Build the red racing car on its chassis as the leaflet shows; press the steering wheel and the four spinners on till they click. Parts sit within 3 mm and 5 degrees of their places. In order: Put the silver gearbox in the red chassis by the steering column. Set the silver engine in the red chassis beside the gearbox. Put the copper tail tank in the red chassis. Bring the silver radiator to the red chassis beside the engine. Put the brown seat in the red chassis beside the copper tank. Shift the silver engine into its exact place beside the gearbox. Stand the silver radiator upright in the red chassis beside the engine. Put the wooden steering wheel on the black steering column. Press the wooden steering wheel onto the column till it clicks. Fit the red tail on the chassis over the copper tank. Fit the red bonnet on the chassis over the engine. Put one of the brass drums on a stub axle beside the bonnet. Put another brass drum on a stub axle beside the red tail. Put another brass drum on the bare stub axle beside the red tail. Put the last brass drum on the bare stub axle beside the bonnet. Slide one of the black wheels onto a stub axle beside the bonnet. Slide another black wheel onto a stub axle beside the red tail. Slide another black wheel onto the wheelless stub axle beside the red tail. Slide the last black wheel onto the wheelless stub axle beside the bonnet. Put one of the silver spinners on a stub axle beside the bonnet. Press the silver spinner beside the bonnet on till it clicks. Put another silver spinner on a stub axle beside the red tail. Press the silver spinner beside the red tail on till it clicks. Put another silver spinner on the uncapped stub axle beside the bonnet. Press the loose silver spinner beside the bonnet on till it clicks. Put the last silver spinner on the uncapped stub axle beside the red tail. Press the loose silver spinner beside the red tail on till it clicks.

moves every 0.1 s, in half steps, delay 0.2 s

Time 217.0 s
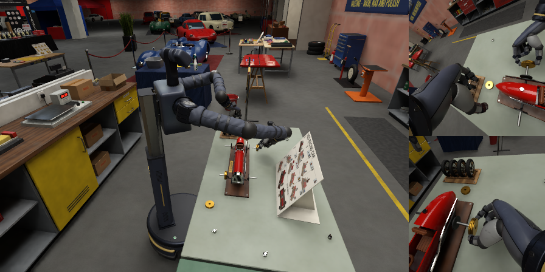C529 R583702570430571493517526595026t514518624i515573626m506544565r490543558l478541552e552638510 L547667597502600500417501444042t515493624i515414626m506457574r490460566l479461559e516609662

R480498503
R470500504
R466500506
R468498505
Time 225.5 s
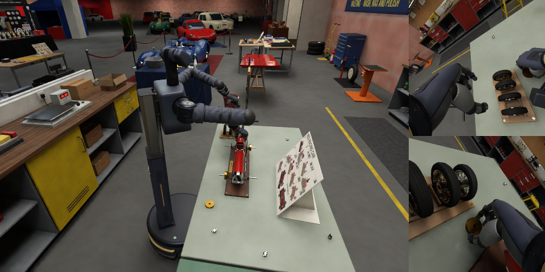C529 R563718616500600500594500534024t515520624i515574625m506544570r490540562l479540556e555632537 L550671655500600500400500493042t515493624i515414626m506457574r490460566l479461559e470612712

hold
R500496500m500500497r500501497l500501498
R500480500
R500460500m500500497l500501498
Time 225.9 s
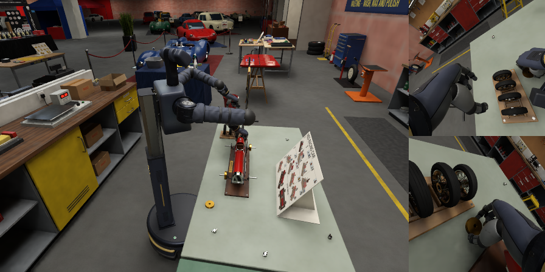C529 R563718616500600500594500534024t515520624i515574625m506544567r490540559l479541554e555632537 L550671655500600500400500493042t515493624i515414626m506457574r490460566l479461559e470612712

R500440500m500501498r499501498l500501498
R500432500e504456494
R498456501
R500484500t502515497m500501499r500502499
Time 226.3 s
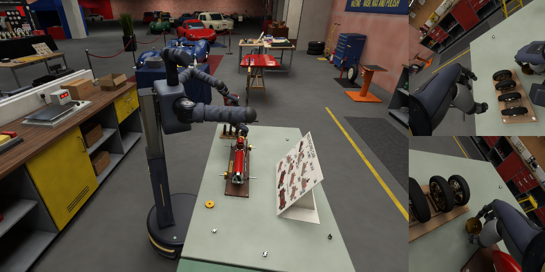C529 R563708616500600500594500534024t515520624i515574625m506544564r490541557l478542551e556628535 L550671655500600500400500493042t515493624i515414626m506457574r490460566l479461559e470612712

hold
hold
hold
R497490499e501490502 L499490498e502490499
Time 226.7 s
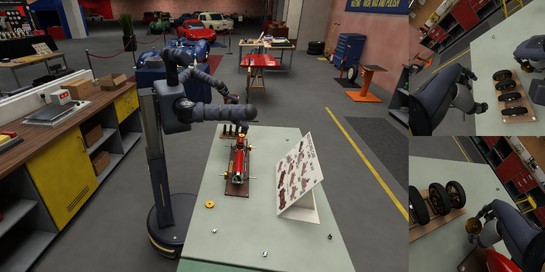C529 R563704616500600500594500534025t515520624i515574625m506545563r490543556l478542551e556624535 L550671655500600500400500493042t515493624i515414626m506457574r490460566l479461559e470612712

R498474501e501474502 L500472500e500474500
R500458500e500464500 L500458500e498464501
R500456500e499464498 L497458499e498464501
R499460498e500464500 L497462499e500464500
